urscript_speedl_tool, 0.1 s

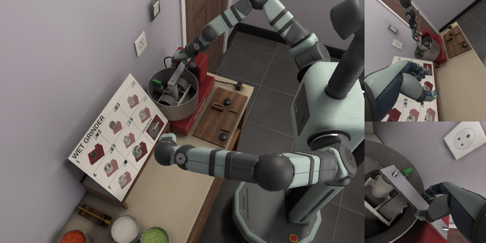R -47 1058 1002, 0 100 1, -91 0 42, 30, tips 12 17 104, 20 60 105, 5 59 105, -8 36 48. L -70 939 498, -1 100 0, 9 0 -100, 45, tips 12 -11 104, 18 -68 106, 3 -68 105, -10 -69 102. Base. Camera 2085, -3 83 55, 100 4 0

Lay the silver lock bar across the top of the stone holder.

speedl(in_tool([-0.003, -0.002, -0.080, 0.00, 0.00, 0.00]), a=5) # right
rq_move(151) # right
set_thumb([0.000, -0.021, 0.010]) # right
set_index([-0.002, 0.013, 0.000]) # right
set_middle([0.000, 0.013, 0.000]) # right
set_ring([0.000, 0.000, 0.000]) # right
speedl(in_tool([0.000, 0.000, 0.000, 0.00, 0.00, 0.00]), a=5) # left
rq_move(113) # left
set_thumb([0.000, 0.000, 0.000]) # left
set_index([0.000, 0.000, 0.000]) # left
set_middle([0.000, 0.000, 0.000]) # left
set_ring([0.000, 0.000, 0.000]) # left
set_base([0.000, 0.000, 0.00])
